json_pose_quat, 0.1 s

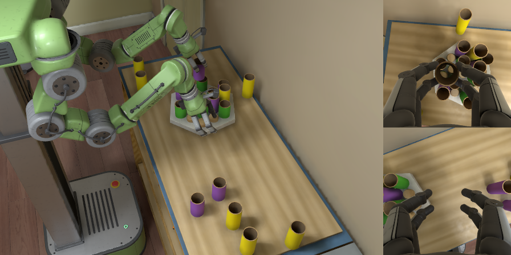R 505 -228 162, 40 -16 -90, -35 -94 2, 56, tips 19 -36 147, 18 36 146, -18 36 147, -18 -36 146. L 565 56 199, 43 4 -90, 7 -100 -1, 30, tips 18 22 146, 18 -23 146, -18 -23 146, -18 21 146. Base. Camera 146 -1099 1165, 22 64 -74, 95 -32 0
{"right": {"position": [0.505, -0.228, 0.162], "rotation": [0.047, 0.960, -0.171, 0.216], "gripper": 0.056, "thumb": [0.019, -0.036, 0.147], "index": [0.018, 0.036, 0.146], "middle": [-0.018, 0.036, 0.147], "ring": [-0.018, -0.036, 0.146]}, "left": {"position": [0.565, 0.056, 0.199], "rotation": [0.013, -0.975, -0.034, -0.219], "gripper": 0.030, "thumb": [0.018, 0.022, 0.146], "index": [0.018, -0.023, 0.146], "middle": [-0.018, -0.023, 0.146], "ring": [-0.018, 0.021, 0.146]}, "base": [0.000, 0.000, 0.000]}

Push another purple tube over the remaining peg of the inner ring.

{"right": {"position": [0.503, -0.272, 0.162], "rotation": [0.068, 0.942, -0.245, 0.219], "gripper": 0.057, "thumb": [0.019, -0.037, 0.146], "index": [0.018, 0.036, 0.147], "middle": [-0.018, 0.037, 0.146], "ring": [-0.018, -0.037, 0.146]}, "left": {"position": [0.570, 0.036, 0.191], "rotation": [0.003, -0.976, -0.007, -0.218], "gripper": 0.015, "thumb": [0.018, 0.011, 0.143], "index": [0.018, -0.009, 0.142], "middle": [-0.018, -0.006, 0.141], "ring": [-0.018, 0.007, 0.141]}}
